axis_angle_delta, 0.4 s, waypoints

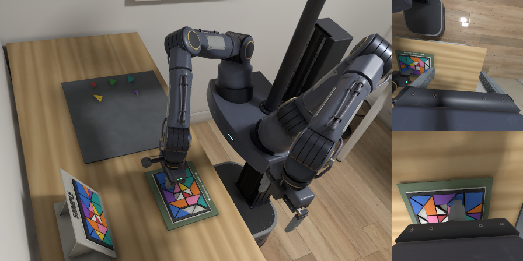R 469 166 31, -1 0 -100, 0 -100 0, 0. L 330 462 272, 0 0 -100, 0 100 0, 110. Base. Camera 825 749 1000, -40 -57 -71, -89 42 16

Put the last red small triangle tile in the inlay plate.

right position: -0.3 -0.1 0.0; rotation: 0.12 -0.10 -0.99 0.8
left position: 0.0 0.0 0.0; rotation: 0.70 -0.71 -0.02 0.1
base: 0.0 0.0 0.0
